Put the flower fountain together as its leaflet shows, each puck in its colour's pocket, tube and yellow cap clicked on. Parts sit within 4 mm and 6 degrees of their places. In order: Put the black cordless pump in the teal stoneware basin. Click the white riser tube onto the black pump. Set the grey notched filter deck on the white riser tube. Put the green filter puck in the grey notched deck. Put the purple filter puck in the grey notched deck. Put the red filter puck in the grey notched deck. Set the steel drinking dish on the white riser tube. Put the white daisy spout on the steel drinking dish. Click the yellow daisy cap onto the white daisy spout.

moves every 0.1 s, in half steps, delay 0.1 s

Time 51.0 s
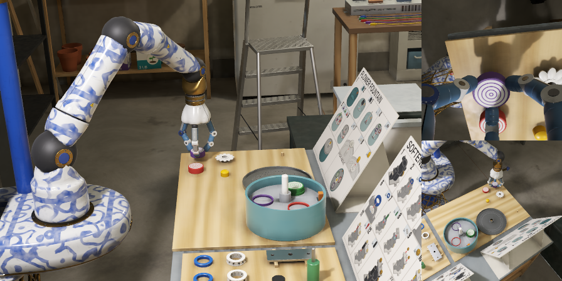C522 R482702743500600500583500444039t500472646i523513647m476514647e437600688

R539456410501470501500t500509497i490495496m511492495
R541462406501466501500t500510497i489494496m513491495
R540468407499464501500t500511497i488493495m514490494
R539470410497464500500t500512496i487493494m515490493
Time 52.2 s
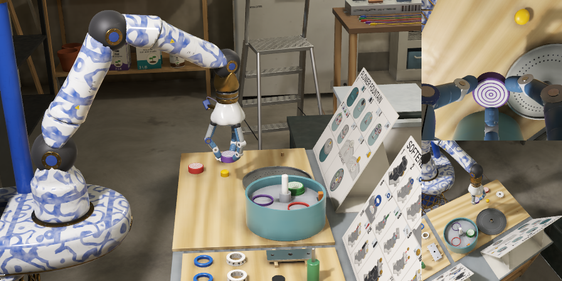C522 R505684686500600500598500520038t500472647i523513646m476514647e435592658

R536482412500462500500
R538482408500464500500
R542482404500464500500
R541484403499466499500
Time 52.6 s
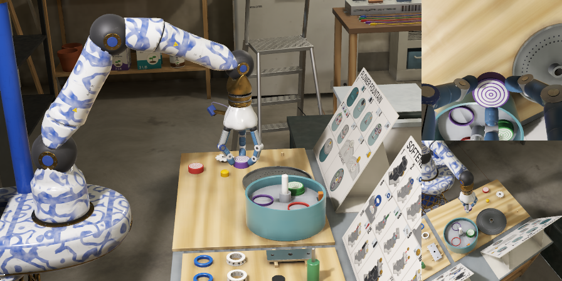C522 R513680666500600501589500546038t500472647i523513646m476514647e438593651

R541486403499470499500
R540486407500472500500
R533490424500480500500
R522496447499488499500
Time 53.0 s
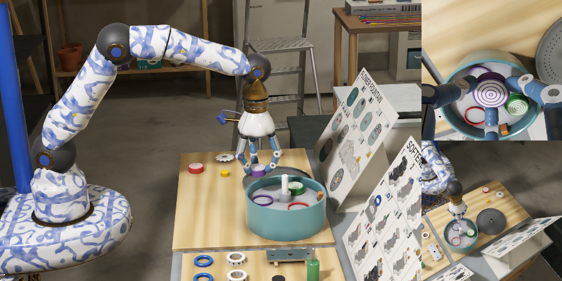C522 R522677645500600501577500564038t500472647i523513646m476514647e442597643

R511498474e506508483
Rt500508497i492496497m510492496
R500500500
hold
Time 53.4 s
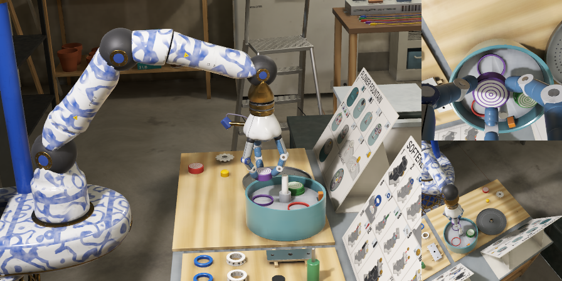C522 R523677643500600500576500565039t500472647i523513646m476514647e443598641

R499502501
R499514501497500500500
R497530503496500501500
R497542503496500501500
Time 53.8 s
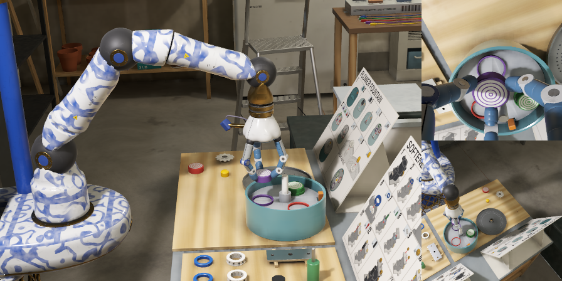C522 R522681644500600498576501565039t500472647i523513646m475513647e444599641

R499546501497500500500
R499540501
R499534501
R500524500t500510496i491494496m512492495
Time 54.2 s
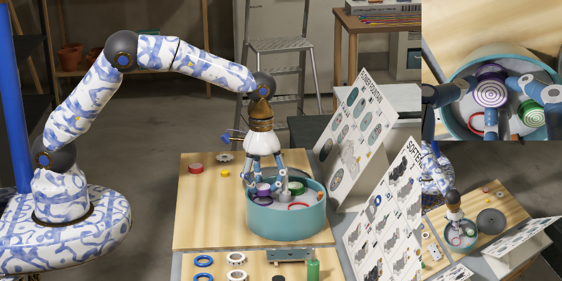C522 R522689644500600497576502565039t500472647i523513646m475513647e446600641

R500518500
R500512500
R500510500t500509497i493495497m511493495
R499508499
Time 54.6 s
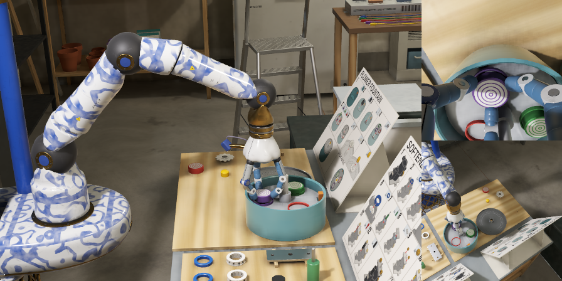C522 R522693644500600497576502565039t500472646i523513646m476514647e447601641

R500506500
Ri492495497m511492496
Rt500511497i490494496m512491495
Rt499512496i488494495m514490494
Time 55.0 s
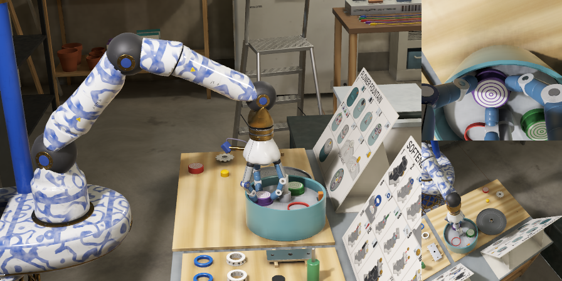C522 R522694644500600497576502565039t500472646i523513646m476514647e447601641

Ri487493495
Rt500508497i492496497m509493496
Rt500503499i498498499m503498499
Rt500499500i501500500m500501500
Rt500499500i501500500m499501500
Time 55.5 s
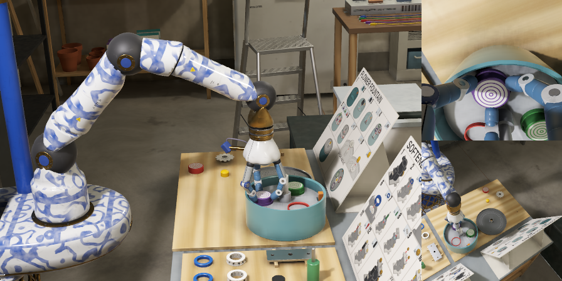C522 R522694644500600497576502565041t500471647i524514646m475515647e447601641

Rt500498500i502501500m499501500
Rt500498500i502501500m498501500
hold
hold
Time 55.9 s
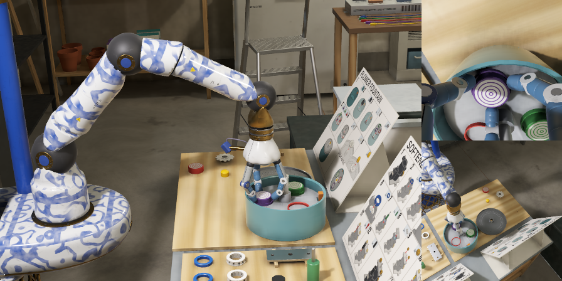C522 R522694644500600497576502565046t500469647i526515646m473516647e447601641

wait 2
R500474500t500495500i505503500m496502500
R499448501t500489500i510506500m491505500
R494424505m491505500
R489416515500498497500
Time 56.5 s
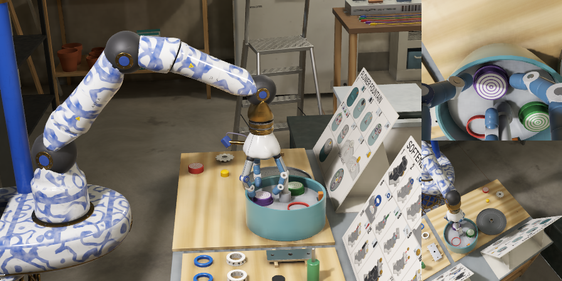C522 R522686644500600497576502565060t500461647i532518647m468519647e444599642

R477440543501496486500i503502500
R463478566501496475500
R460500569503496468500
R462506562504496466500
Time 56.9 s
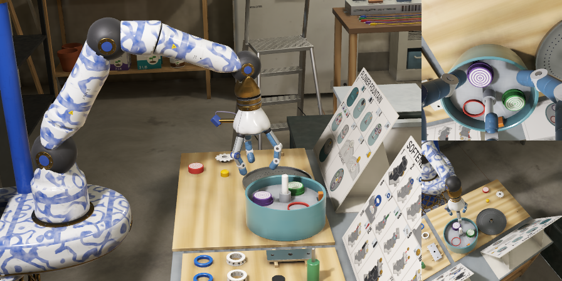C522 R517676654514599498574491567068t500458647i537521646m463521647e429589648

R463510558507494466500
R465512556509494465500
R462516562510494466500
R459520570513492469500
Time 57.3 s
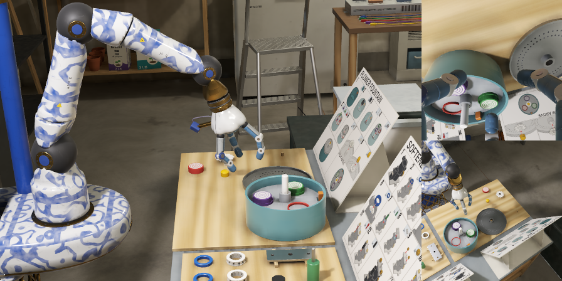C522 R510679667539592503566469568069t500458647i537521646m463521647e413583653

R454524580511490479500
R454526586510488491500
R454530589511488501500
R455532590508488506500
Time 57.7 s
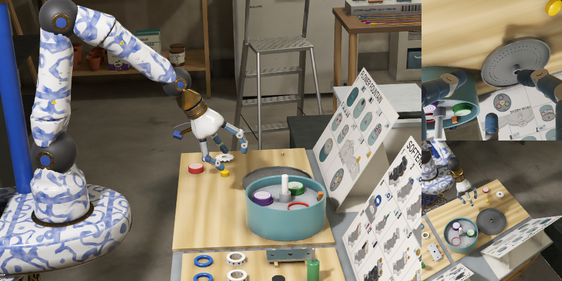C522 R501684685550585514556456570069t500458647i537521646m463521647e408582657

R458532587502488517500
R460532583497488527500
R466528572493492531500
R470526562489494532500
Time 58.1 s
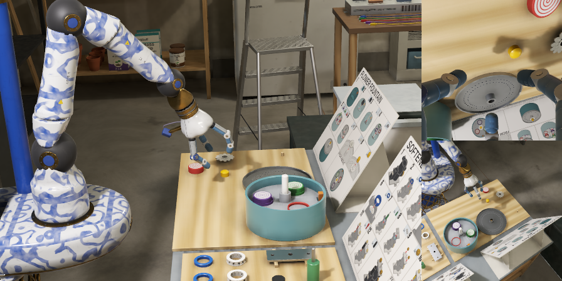C522 R491691703537591517556463574069t500458647i537521646m463521647e416584659

R475524558486494535500
R475526558484494533500
R472530564483494532500
R469536567483494529500e577546543
